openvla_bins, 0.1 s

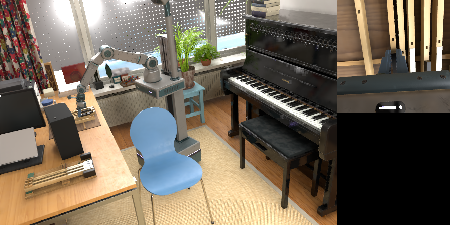R -730 22 2392, -18 93 33, -36 -37 86, 10. Base. Camera 1039, -12 -89 -44

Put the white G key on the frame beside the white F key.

128 128 126 128 128 128 0 128 128 128
